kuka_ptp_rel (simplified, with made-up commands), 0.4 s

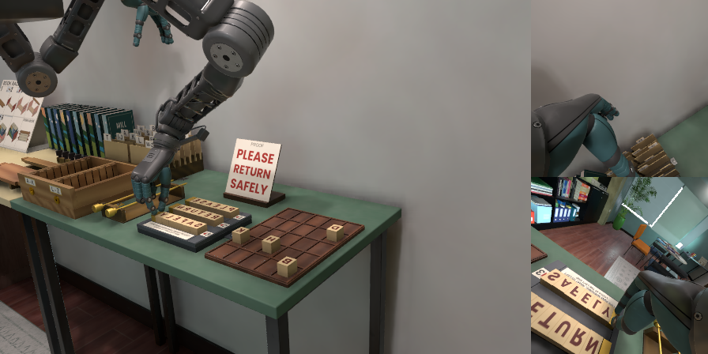R joints 39 41 -96 103 -103 78 63, 195 -157 850, -1 1 -100, -100 -1 1, 0, tips 15 35 124, 16 56 125, 6 43 74, -10 40 66. L joints 25 13 -28 132 6 -114 33, 459 116 1211, 0 0 -100, -100 0 0, 96, tips 15 12 123, 21 -106 124, 4 -106 125, -13 -107 122. Torso joints 548. Camera -415 -1000 1235, 73 61 -31, 63 -78 -6

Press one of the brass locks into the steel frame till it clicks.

R: PTP_REL {A1 0.56, A2 0.58, A3 0.25, A4 1.31, A5 0.03, A6 0.48, A7 0.59}
R: SET_thumb({thumb_x -0.1, thumb_y 1.0, thumb_z 0.1})
L: PTP_REL {A1 0.11, A2 -0.06, A3 -0.01, A4 -0.06, A5 0.00, A6 -0.04, A7 0.00}
